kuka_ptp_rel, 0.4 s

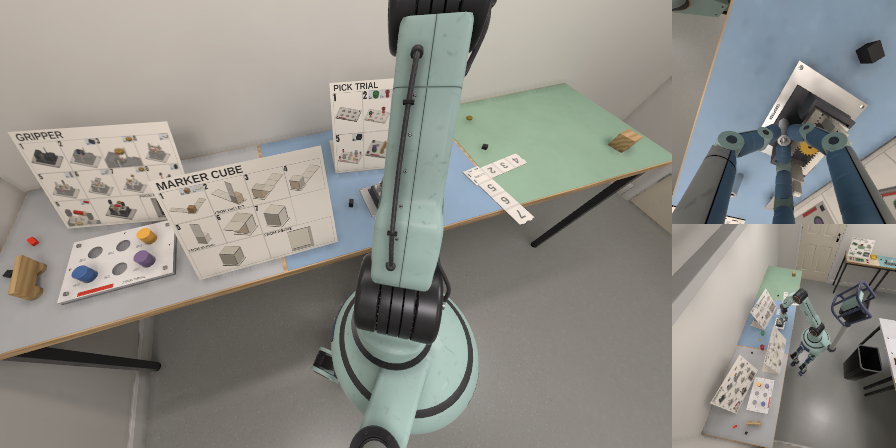R joints 77 31 120 16 29 -45, 73 -410 68, -1 1 -100, 70 -71 -1, 11, tips 0 -13 146, 11 7 146, -13 7 146. Torso joints 274. Base. Head -63 57. Camera 5 147 708, 25 -48 -84, -89 -46 0

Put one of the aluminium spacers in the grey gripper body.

PTP_REL {A1 0.04, A2 0.31, A3 0.01, A4 0.17, A5 -0.28, A6 -0.23}
GRIP(0.0)
